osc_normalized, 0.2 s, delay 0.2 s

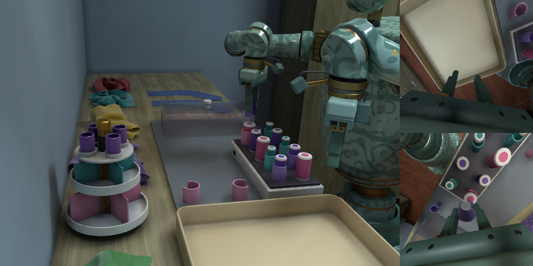R 419 -104 961, 0 0 -100, 71 71 0, 35. L 464 413 1022, 1 1 -100, -63 -77 -1, 37. Base. Camera 908 1020 1331, -26 -90 -36, -96 26 4

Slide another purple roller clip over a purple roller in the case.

[0.021, 0.148, -0.007, -0.008, 0.004, 0.378, 0.57, 0.000, 0.000, 0.000, 0.000, 0.000, 0.000, 0.33, 0.000, 0.000, 0.000]
